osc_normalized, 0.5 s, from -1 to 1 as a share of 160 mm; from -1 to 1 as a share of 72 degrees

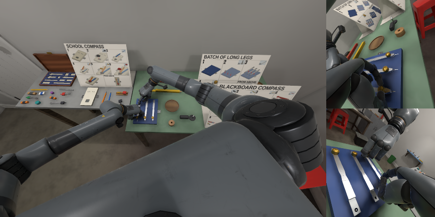R 564 -88 21, -2 14 -99, -14 98 14, 0, tips 35 77 94, 30 110 121, 6 40 65, -13 38 59. L 455 12 24, 1 1 -100, -18 98 1, 3, tips 18 -32 107, 25 -57 109, 6 -44 65, -13 -41 59. Base. Head -24 61. Camera 109 -26 695, 44 -19 -88, -40 -92 0

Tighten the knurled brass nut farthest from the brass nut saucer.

[0.000, 0.000, 0.000, 0.000, 0.000, 0.000, 1.00, 0.000, 0.000, 0.000, 0.000, 0.000, 0.000, 0.000, 0.000, 0.000, 0.000, 0.000, 0.000, -0.011, -0.017, 0.000, -0.004, 0.004, -0.486, 1.00, -0.006, -0.015, -0.004, -0.006, 0.017, -0.006, 0.000, -0.003, -0.006, 0.000, -0.003, -0.007, 0.000, 0.000, 0.000, 0.000, 0.000]
